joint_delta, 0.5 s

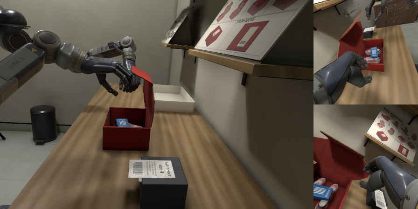R joints 40 65 -70 117 18 -76 61, 554 -92 1032, 50 17 -85, 86 2 51, 29, tips 15 25 124, 21 69 125, 4 68 125, -12 70 121, -27 71 109. L joints 42 73 -56 63 97 -93 -34, 544 203 965, -27 -19 -94, -51 86 -3, 29, tips 15 -25 124, 21 -69 125, 4 -69 125, -13 -70 122, -27 -71 109. Torso joints 517. Base. Camera 599 -745 1193, 11 95 -30, 99 -9 9

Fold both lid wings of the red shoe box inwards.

R585531613369849535320501t500500500i500500500m500501500r500500500l500500500 L555479526514502551645501t500500500i499500500m500500500r500500500l500500500 B500500500
